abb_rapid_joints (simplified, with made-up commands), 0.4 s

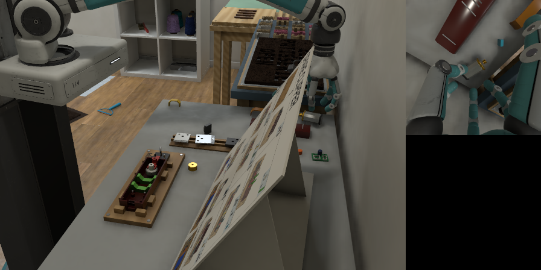R joints -26 67 45 0 67 -55, 713 327 863, -1 0 -100, 15 99 0, 45, tips 0 -31 146, 111 -36 129, 18 25 147, -18 25 146, -41 -13 147. Torso joints 670. Base. Camera 770 -791 1364, -30 81 -50, 94 34 0
MoveAbsJ [-26.5,67.4,45.3,0.0,67.4,-54.7], v10, fine, tool0;
g_MoveTo 45.2;
Set_thumb [0.0,-30.8,146.3];
Set_index [111.4,-36.2,129.4];
Set_middle [17.8,24.5,146.8];
Set_ring [-18.0,24.8,146.4];
Set_little [-41.0,-13.4,146.6];
Set_torso [670.5];
Set_base [0.0,0.0,0.0];

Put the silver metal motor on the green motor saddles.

MoveAbsJ [-26.5,69.0,45.4,0.0,65.8,-54.6], v60, fine, tool0;
g_MoveTo 45.5;
Set_thumb [0.0,-30.9,146.3];
Set_middle [18.1,25.0,146.2];
Set_ring [-18.0,24.9,146.4];
Set_little [-40.9,-13.6,146.6];
Set_base [0.1,-0.1,0.0];
